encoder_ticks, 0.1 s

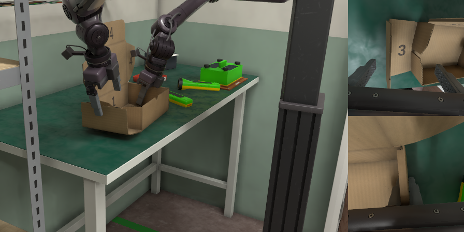R joints 51 34 -98 93 -39 -49 128, 433 -100 22, 36 0 -93, 1 -100 1, 9. L joints 52 59 -81 103 -57 -6 126, 403 186 110, 0 -35 -94, 2 -94 35, 110. Torso joints 855. Base. Camera -151 1157 458, 32 -89 -33, -93 -36 4
2628,2434,931,3108,1599,1494,3508,9,2642,2722,1123,3218,1400,1975,3479,110,855,0,0,2048

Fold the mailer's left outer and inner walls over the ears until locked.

2627,2434,931,3108,1600,1495,3507,8,2577,2705,1115,3130,1501,2047,3381,110,855,0,0,2048
